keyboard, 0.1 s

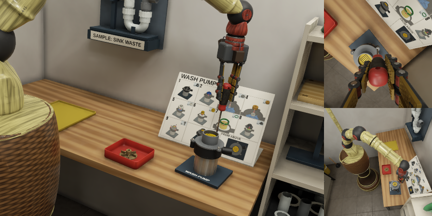R 261 371 1168, -1 100 0, 93 1 36, 30. Base. Camera 666, 4 36 93, 99 -11 0

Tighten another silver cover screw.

> e6 x9
